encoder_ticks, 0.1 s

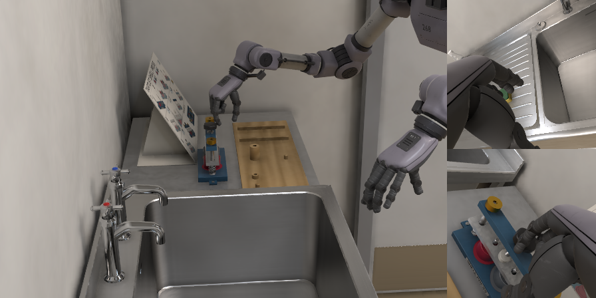R joints 8 36 99 38 -67 -2, 525 -448 151, 2 0 -100, 99 13 2, 30, tips 15 12 124, 23 70 125, 5 43 74, -11 40 66, -27 38 59. L joints 17 41 115 38 -89 16, 519 424 292, 0 0 -100, -100 0 0, 96, tips 15 12 123, 26 -105 124, 5 -106 125, -16 -106 122, -40 -102 103. Torso joints 588. Base. Camera 1268 1411 923, -34 -85 -40, -92 38 -3
2140,2454,3171,2482,1285,2022,30,15,12,124,23,70,125,5,43,74,-11,40,66,-27,38,59,2237,2509,3357,2475,1033,2230,96,15,12,123,26,-105,124,5,-106,125,-16,-106,122,-40,-102,103,588,0,0,2048

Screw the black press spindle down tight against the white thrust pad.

2179,2412,3146,2451,1263,2003,36,15,12,124,24,83,126,5,43,74,-12,40,65,-27,38,59,2240,2505,3356,2472,1031,2228,96,15,12,123,26,-105,124,5,-106,125,-16,-106,122,-40,-102,103,588,0,0,2048
